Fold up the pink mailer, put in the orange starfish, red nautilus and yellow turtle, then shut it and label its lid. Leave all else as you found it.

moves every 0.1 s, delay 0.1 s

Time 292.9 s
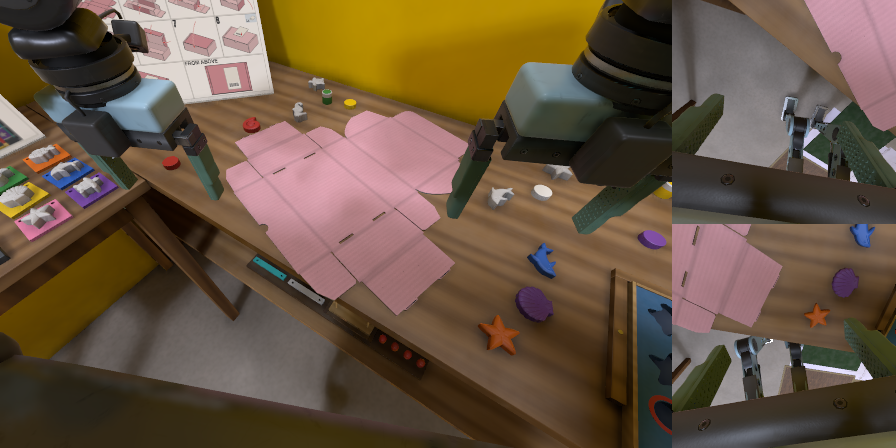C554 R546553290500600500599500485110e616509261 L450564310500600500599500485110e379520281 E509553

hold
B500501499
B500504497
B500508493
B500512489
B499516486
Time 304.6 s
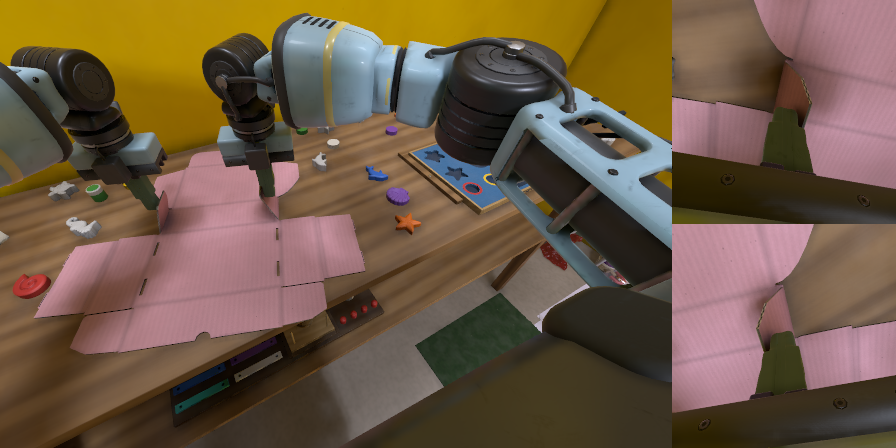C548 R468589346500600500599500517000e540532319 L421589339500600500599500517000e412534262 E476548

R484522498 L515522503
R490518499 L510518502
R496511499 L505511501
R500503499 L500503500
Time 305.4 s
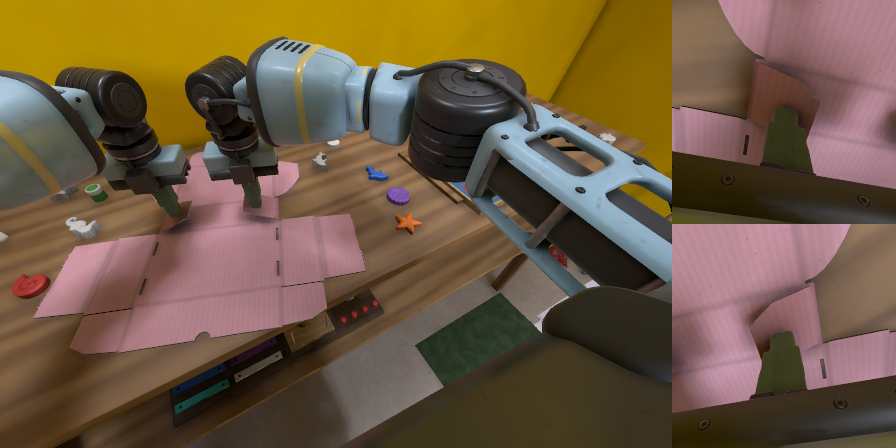C549 R464592345500600500599500517000e535534317 L425593340500600500599500517000e414536263 E476548

R541488489e549487511 L464488475e463488476
R540498477 L469498465
R537504468 L475504457
R532506463 L481506455
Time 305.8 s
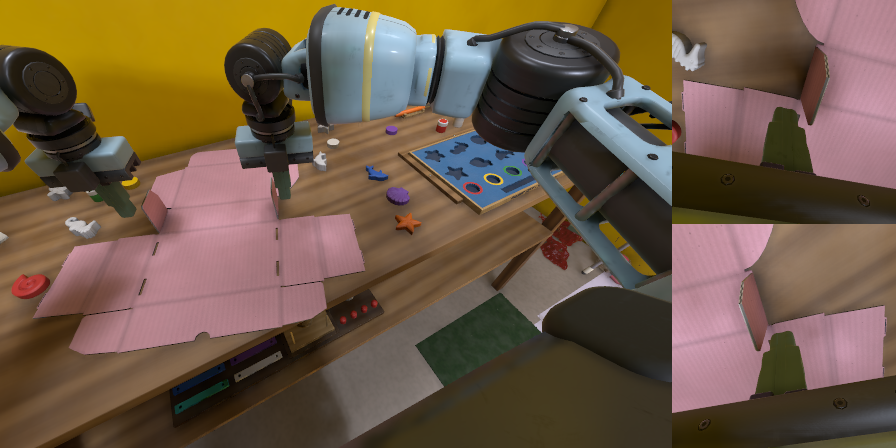C549 R480586341500600501599500517000e555529322 L411587329500600500599500517000e399531253 E476548

R526508459 L488507453
R521508456 L494507452e469498460
R518508453 L498507451
R517508453 L500507451
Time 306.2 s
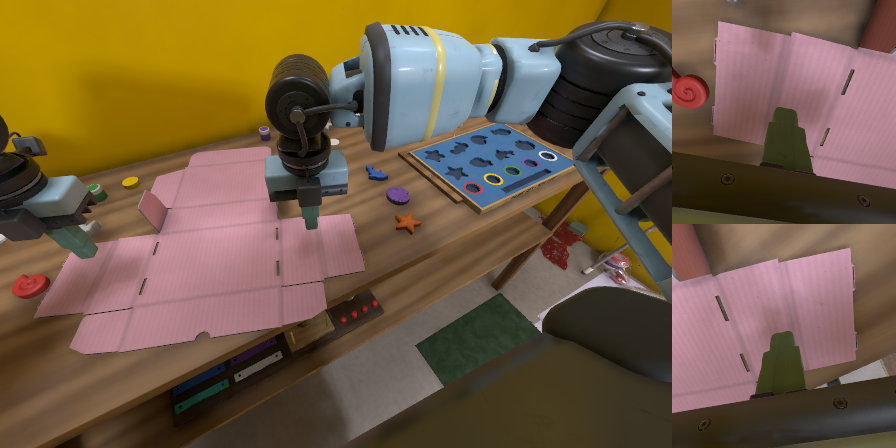C549 R492589324500600501599500517000e569529322 L405589309500600501599500517000e382532235 E476548

R517508453e511498499 L500508451e487503478
R516506457e508496499 L499507454e491499482
R510504473 L499504470e490503475
R503502490
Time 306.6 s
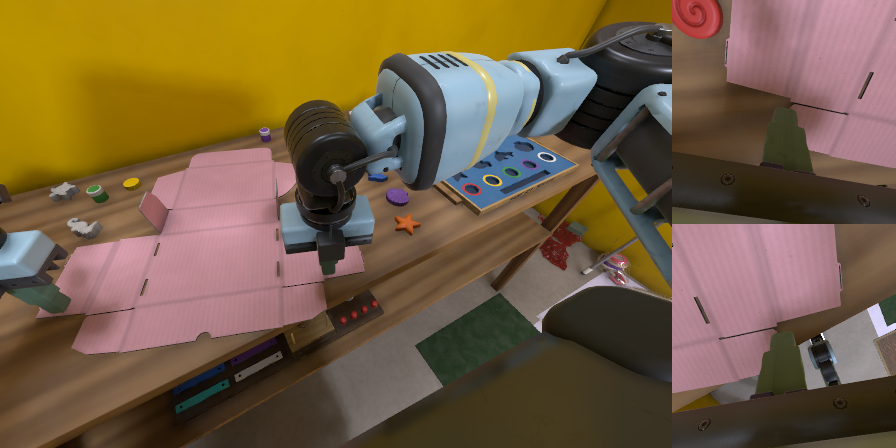C548 R500592305500600501599500517000e574528322 L405593289500600500599500517000e374532219 E476548

hold
hold
hold
hold
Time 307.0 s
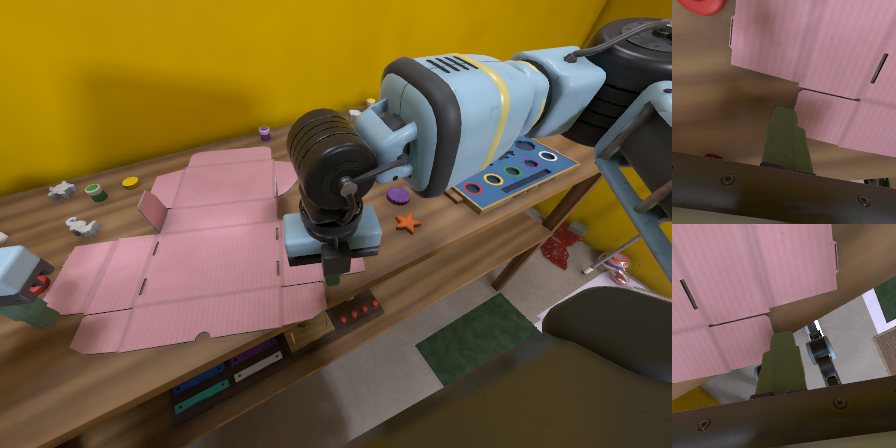C549 R501592302500600500599500517000e574528322 L405592286500600500599500517000e372533215 E476548

R499514499 L502514500
R499526498 L503527501
R500525499 L502526501
R499515500 L501515501
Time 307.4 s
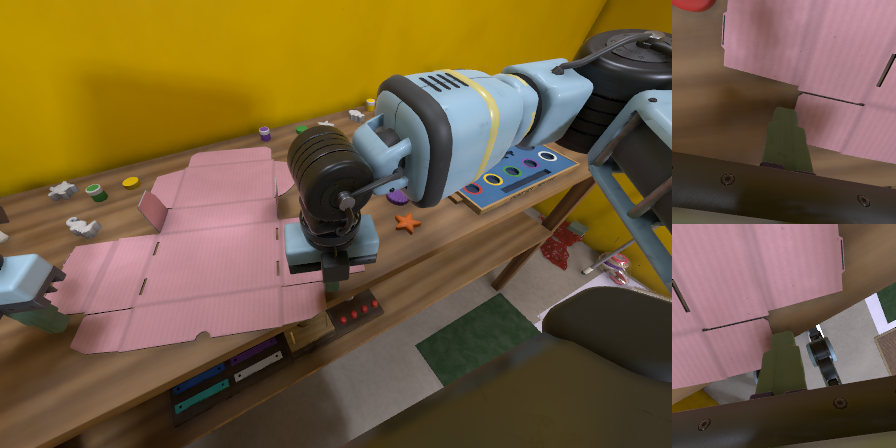C548 R500597301500600500599500517000e574531322 L405598286500600500599500517000e372535216 E476548

R497507499 L504506500
R494503499 L507502501
R493503499 L507502501500500500500
hold
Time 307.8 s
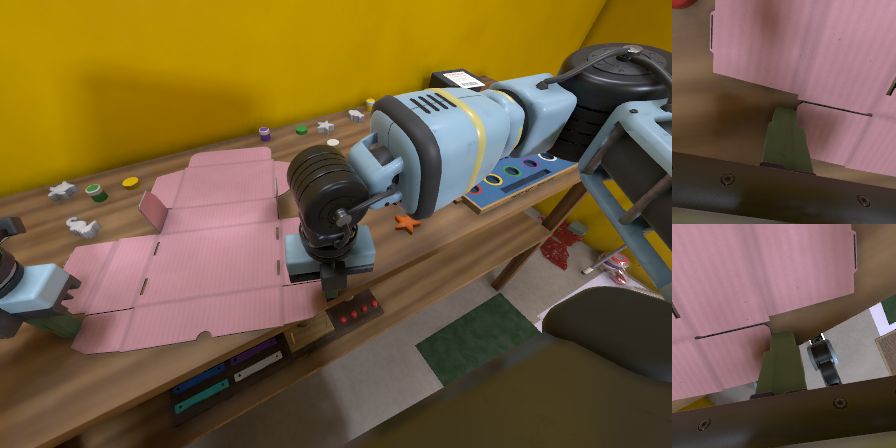C548 R500601302501600500599499517000e572533323 L406602286500600500599500517000e372537217 E476548

hold
R495496499 L503496501
R496489499 L502489500500501498500
R496483499 L504483501
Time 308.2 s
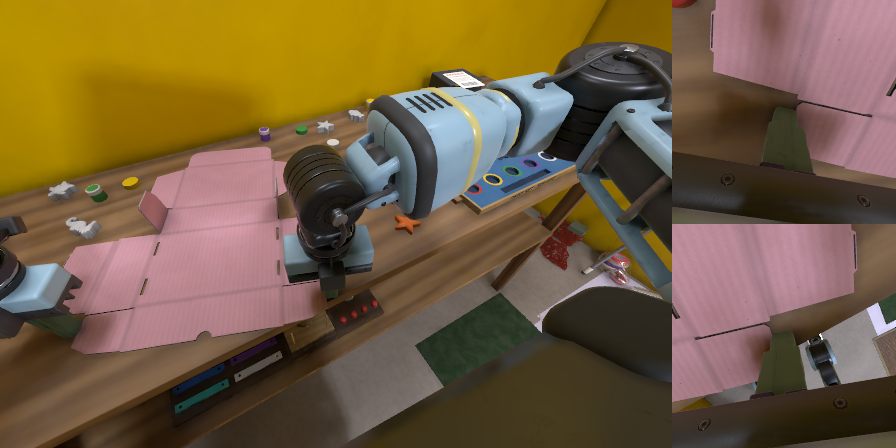C548 R500600301502600500599498517000e572533323 L406601286499600500598501517000e373537217 E476548

R495482499 L507482501e501489501
R492483499e496488499 L509483501e501491501
R492485499 L509485501e501493502
R499492500 L502493500e500497499
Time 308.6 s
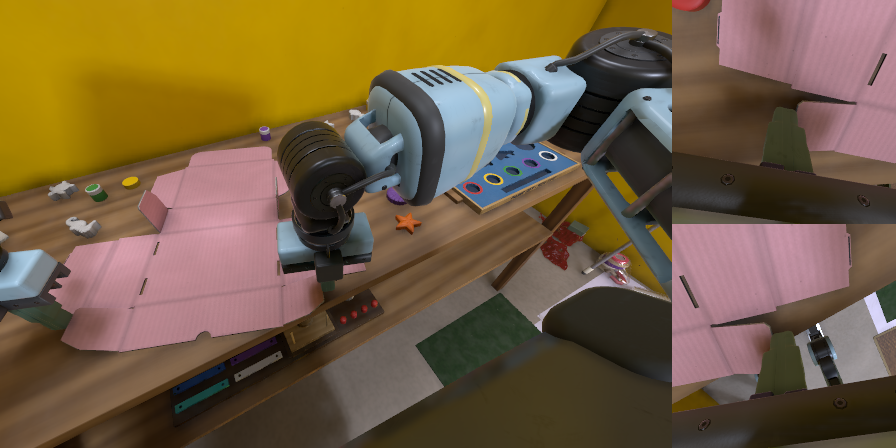C549 R498594301501600500599499517000e571529322 L407594287499600500599501517000e373533218 E476548

R507503501 L493504499e498501495
R509513502 L490513499
R507520501 L493520498
R503519501 L498519499
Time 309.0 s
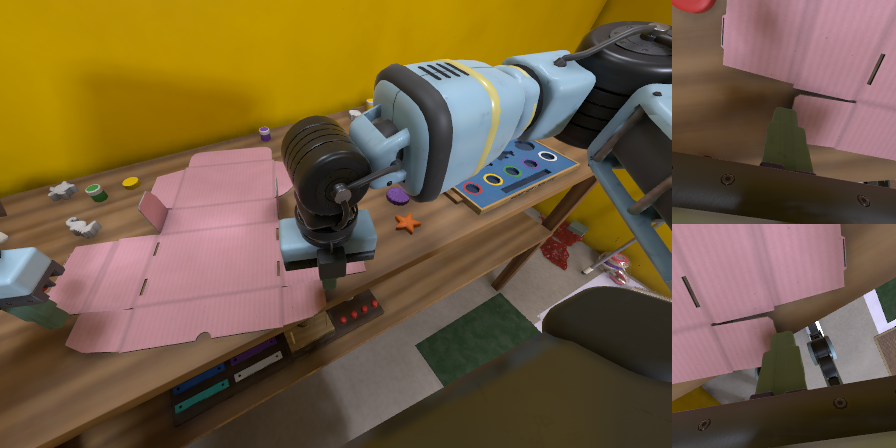C548 R500594301500600500599500517000e573529322 L406595286500600500599500517000e373533217 E476548

R499514500 L501514500
R497507499 L503507501
R496500499 L504500501
R495492500 L505492501
